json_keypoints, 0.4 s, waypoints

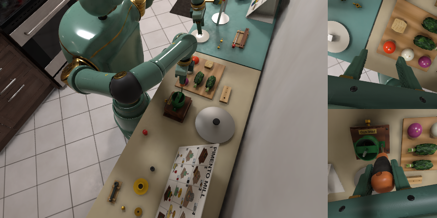R 420 -1 242, 1 1 -100, -16 99 1, 32. L 390 352 238, 23 3 -97, 15 -99 0, 55. Base. Camera 576 -478 940, -22 38 -90, 91 41 -5
{"right": {"points": [418.9, -2.0, 362.0, 423.9, -27.1, 241.8, 415.8, 24.7, 242.1]}, "left": {"points": [362.6, 347.8, 354.4, 395.2, 314.8, 237.5, 384.3, 389.2, 237.6]}, "base": [0.0, 0.0, 0.000]}

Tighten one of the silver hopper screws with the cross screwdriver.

{"right": {"points": [417.7, -2.0, 354.7, 412.6, -22.2, 234.6, 426.1, 18.5, 234.8]}, "left": {"points": [362.6, 347.8, 354.3, 395.2, 314.8, 237.4, 384.3, 389.2, 237.5]}}
